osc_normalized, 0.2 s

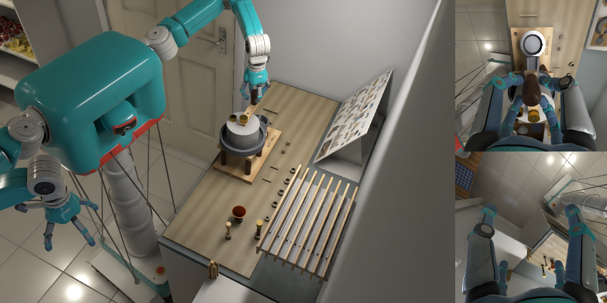R 328 -360 372, 0 0 -100, 0 100 0, 126, tips 0 -73 123, 72 0 123, 0 72 123, -72 0 123. L 355 411 291, 1 1 -100, 58 82 1, 37, tips 0 25 123, 25 0 123, 0 -25 123, -26 0 123. Base. Camera 952 -543 1279, -39 52 -76, 79 61 1

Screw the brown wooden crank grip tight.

[0.000, 0.000, 0.000, 0.000, 0.000, 0.000, -1.00, 0.000, 0.000, 0.000, 0.000, 0.000, 0.000, 0.000, 0.000, 0.000, 0.000, 0.000, 0.000, 0.000, 0.003, 0.003, -0.002, -0.004, 0.675, 0.43, 0.000, -0.013, 0.000, -0.016, 0.000, 0.000, 0.000, 0.016, 0.000, 0.013, 0.000, 0.000, 0.000, 0.000, 0.000]
